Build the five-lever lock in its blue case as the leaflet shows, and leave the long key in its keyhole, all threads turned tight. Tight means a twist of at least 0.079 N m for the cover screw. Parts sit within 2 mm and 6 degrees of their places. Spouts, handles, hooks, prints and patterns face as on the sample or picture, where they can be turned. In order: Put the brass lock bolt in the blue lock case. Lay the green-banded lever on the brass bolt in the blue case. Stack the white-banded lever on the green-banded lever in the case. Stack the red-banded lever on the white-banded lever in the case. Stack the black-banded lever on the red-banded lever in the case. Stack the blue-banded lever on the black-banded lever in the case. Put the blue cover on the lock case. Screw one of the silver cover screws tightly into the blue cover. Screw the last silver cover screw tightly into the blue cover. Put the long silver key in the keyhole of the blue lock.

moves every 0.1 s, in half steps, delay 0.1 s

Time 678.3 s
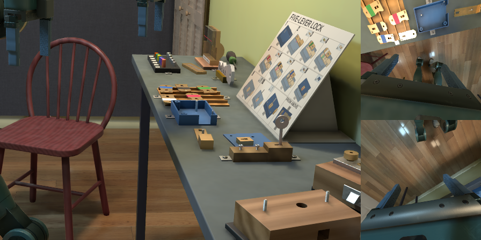C517 R427561548500600499528501596110e376518495 L483557634499600500472500404110e443514696

hold
B504499504
B513496515
B526492530
B538489543
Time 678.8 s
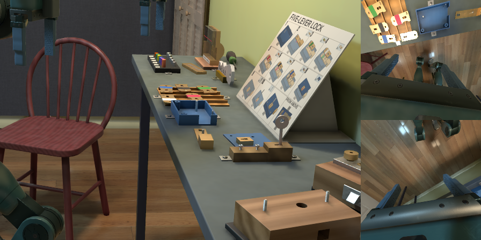C517 R432561548500600499525501597110e380518494 L485557636500600500475500403110e444514696

B549487554
B556485562
B560484567
B560484568
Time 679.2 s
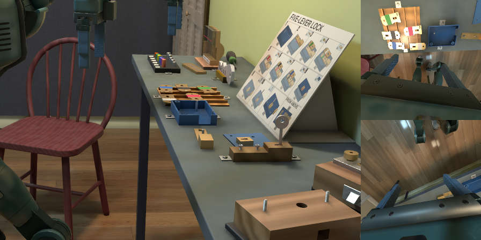C517 R462561552500600499509501600110e416518490 L500557647499600500492500400110e448514699

B557485565
B551487559
B543489550
B532491537
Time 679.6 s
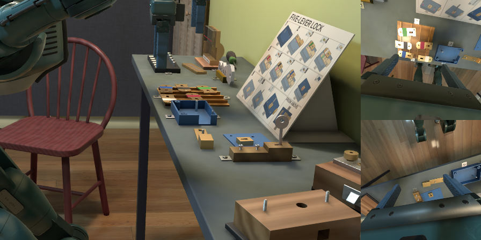C517 R495561562500600499490501599110e462518493 L514557663499600500511500401110e453514705

B520494523
B508498509
hold
hold
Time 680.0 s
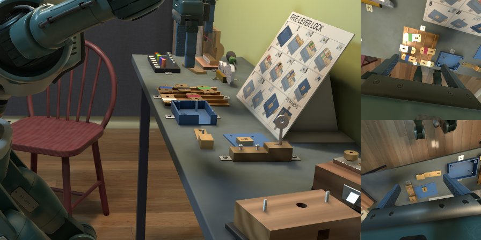C517 R504561567500600499484501599110e481518497 L518557668499600500517500401110e455514707

hold
hold
hold
R500502500500502500460 L499502502500498500460
R504512501500508500460 L501508509500492500460
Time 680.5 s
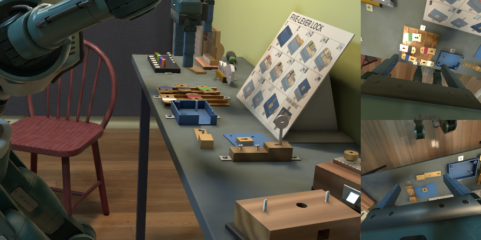C517 R504561567500600499484501599110e480518497 L517557668499600500516500401110e455514707

R511524504500518500460 L501518520500480500460
R519542507500540500460 L501532535500456500460
R523556507500562500460 L501542548500436500460
R527562508500576500461 L502544550500422500466
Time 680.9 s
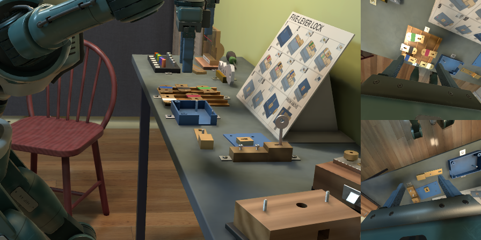C517 R506566567500600499500501600081e481519497 L518561672499600500534500406079e453515709

R527562508500584500500e511506511 L501542548500414500500e482510519
R525558508500586500500e511504511 L502540546500412500500e483506517
R525556508501588498500e513508511 L501540548501412498500e483508517
R525558508501588498500e515512512 L501542548500412500500e485512516
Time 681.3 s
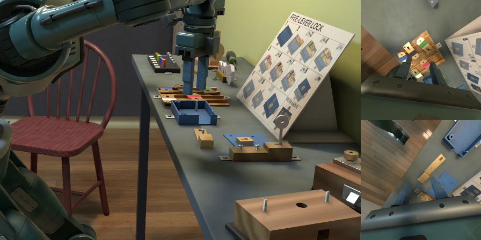C517 R512579569500600499557501582045e484521500 L518570683499600500582501443045e450518714

R523562507500588500500e516514515 L503544548500410500500e488514515
R522564509500580500500e516514515 L503544548500416500500e488514515
R521564506501570498500e516516515 L500542549500426500500e489514513
R513550505501548498500 L499534540500448500500
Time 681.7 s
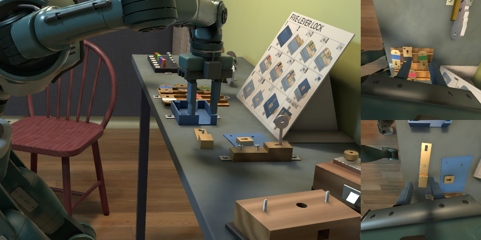C517 R517593571500600499595500533042e488524503 L518580693499600500600501504045e447521717

R506534502500528500500 L501524526500470500500
R502518501500512500500 L501512513500486500500
L500504504
hold
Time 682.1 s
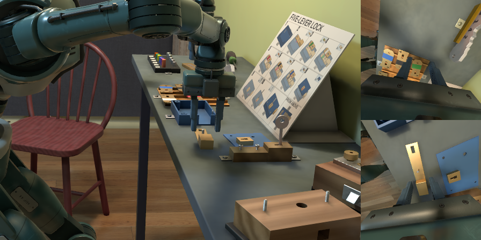C517 R518601571500600499600500508042e490527505 L518585699499600499595501531045e446523719

hold
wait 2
R498512499
R498524499
R498528499
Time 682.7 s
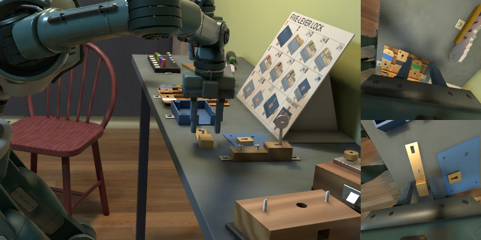C517 R518602571500600499600500508042e490527505 L518585699499600500595501531045e446523719

R500524500502498501500
R500518500
R500512500500500500500
R500506500
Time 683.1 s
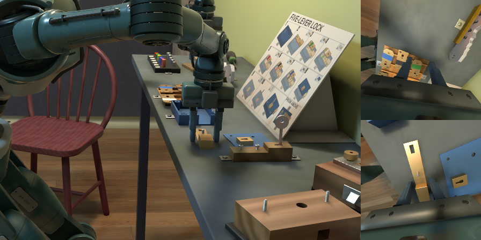C517 R518607571500600500600500509042e491530505 L518585699499600500595501531045e446523719

hold
hold
R500500500500500500460
R500500500500500500460
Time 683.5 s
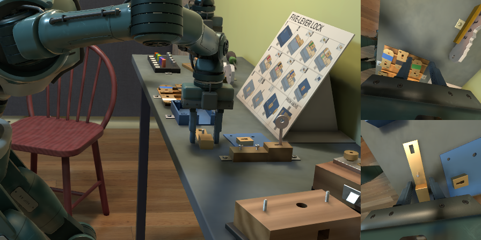C517 R518608571500600500600500509041e491530505 L518585699499600500595501531045e446523719

R500500500500500500463
hold
R500498500
R500484500
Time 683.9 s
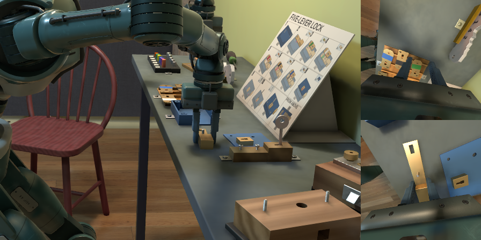C517 R518608571500600500600500509028e491530505 L518585699499600500595501531045e446523719

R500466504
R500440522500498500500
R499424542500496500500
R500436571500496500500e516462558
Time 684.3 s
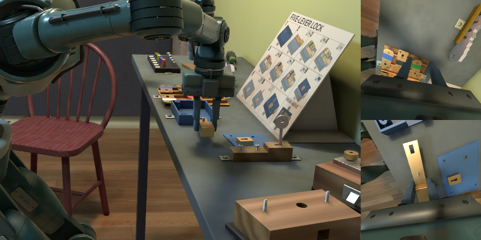C517 R518599574500600500599500510028e490527506 L518585699499600500595501531045e446523719

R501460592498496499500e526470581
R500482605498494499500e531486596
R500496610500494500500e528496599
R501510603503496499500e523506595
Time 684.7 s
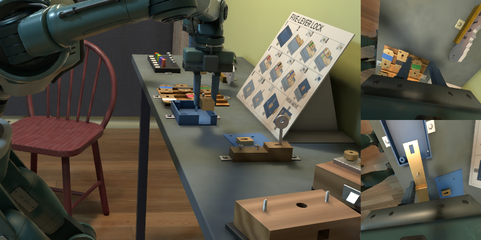C517 R518591594500600499599500514028e495522522 L518585699499600500595501531045e446523719

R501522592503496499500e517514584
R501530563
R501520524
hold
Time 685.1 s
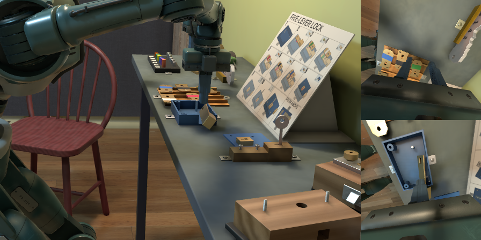C517 R519596611500600499599500516000e499524540 L518585700499600500595501531045e446523719

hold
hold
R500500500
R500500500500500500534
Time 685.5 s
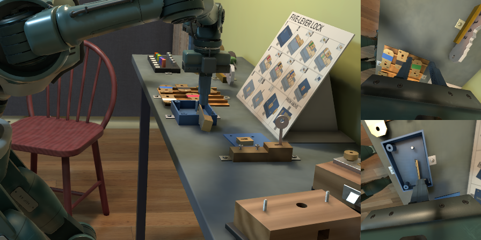C517 R519596611500600500599500516000e499524540 L518585699499600500595501531045e446523719

R502502490499502504500
R506504479499504508500
R509508461499508519500
R513510445497512531500
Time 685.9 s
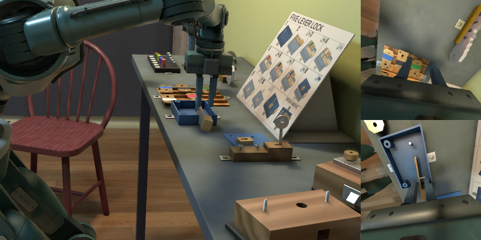C517 R519597608496600499599504514024e500525538 L518585699499600500595501531045e446523719

R512510447497510529500
R509506461499506519500
R504502478500504511500
hold
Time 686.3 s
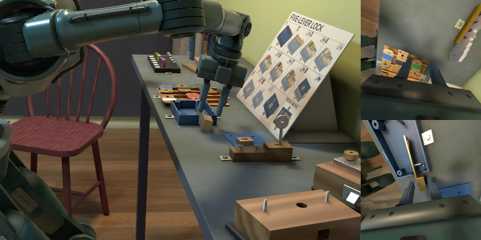C517 R521598598478598499597522507034e500530533 L518585699499600500595501531045e446523719

hold
hold
R496510499498500499500
R494520498496500499500
R494524498
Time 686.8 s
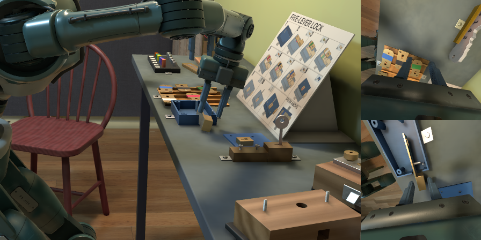C517 R521599597477597499597523506034e501531532 L518585699499600500595501531045e446523719

R494520500
R496516499
R498510499
R500506500
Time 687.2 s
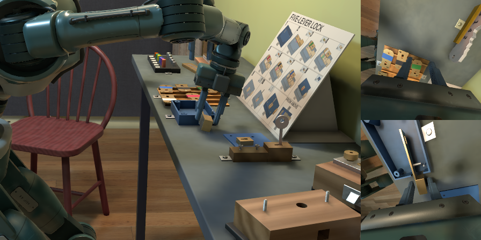C517 R520604597477597498597523506034e501533532 L518585699499600500595501531045e446523719

hold
hold
hold
R500500500500500500466
hold
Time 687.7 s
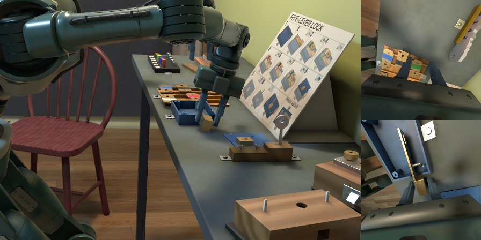C517 R520604597477597498597523506034e501533532 L518585699499600500595501531045e446523719

hold
hold
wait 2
R500496500
R500488500
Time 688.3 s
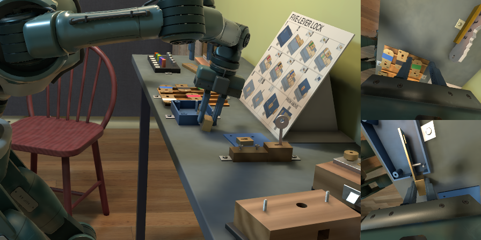C517 R520604597477597498597523506021e501533532 L518585699499600500595501531045e446523719

R500478500
R500470500
R498460495501500498500
R494452483500498494500
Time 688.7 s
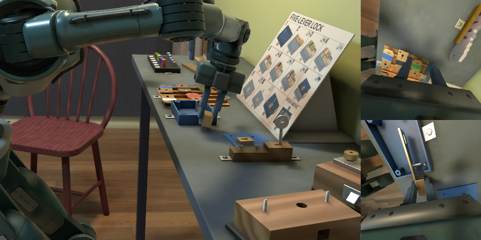C517 R520601597478597497597523506021e501532532 L518585699499600500595501531045e446523719

R487456461502494490500e480464452
R479470432501492486500e471468425
R475490415501492481500e463480406
R472506412502492479500e459494402
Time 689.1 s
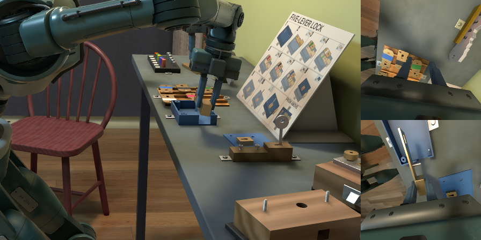C517 R517593588485599497598515510021e497525522 L518585700499600499595501531045e446523719

R477526427503492482500e463506419
R484548447501494486500e475518443
R492554471501496492500e491522473
R497542490e500514494
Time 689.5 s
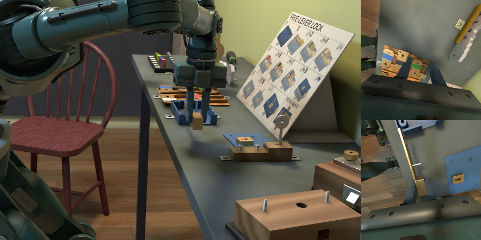C517 R513598573499600499599501515021e489526504 L518585699499600500595501531045e446523719

R501522498e503506503
R500510500e502506501
R500502500
R500500500
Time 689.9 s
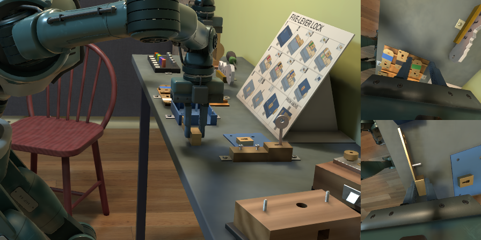C517 R512605571501600499599500516021e489529503 L518585699499600500595501531045e446523719

hold
hold
R500502500500500500510
R500502500500500500505
hold
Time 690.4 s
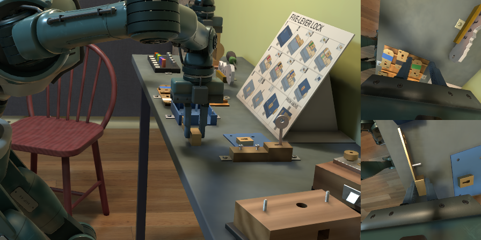C517 R512605571501600499599499516026e489529503 L518585699499600500595501531045e446523719

hold
R500490500500500500531
R500476500
R500468500494512498500
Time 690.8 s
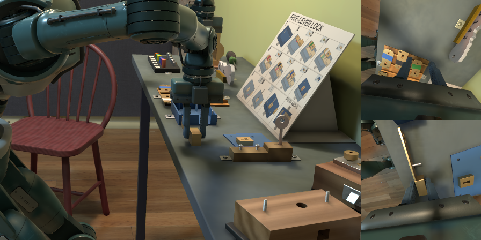C517 R512604571501600499599500516027e489529503 L518585699499600500595501531045e446523719

R501472496487532499500
R502476494480548501500
R505482493475562503500
R507488494473568504500
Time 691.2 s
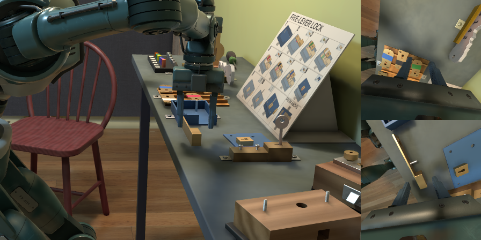C517 R513598571500600491600500496057e490524507 L518585699499600500595501531045e446523719

R507492494473570509500e518482552
R505494493473570513500
R506496496475570516500
R505498498478570517500
